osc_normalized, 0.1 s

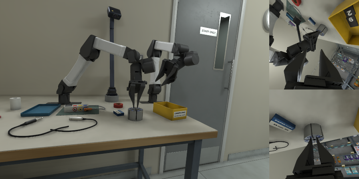R 360 74 909, 51 -8 -85, 16 99 1, 15. L 309 219 1021, 25 -84 -48, 76 48 -44, 42. Camera 931 -104 1057, -95 28 -12, 28 96 5

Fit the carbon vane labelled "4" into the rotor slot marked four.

[-0.009, -0.012, 0.006, -0.014, 0.006, -0.002, 0.55, 0.000, 0.000, 0.000, 0.000, 0.000, 0.000, -0.12]
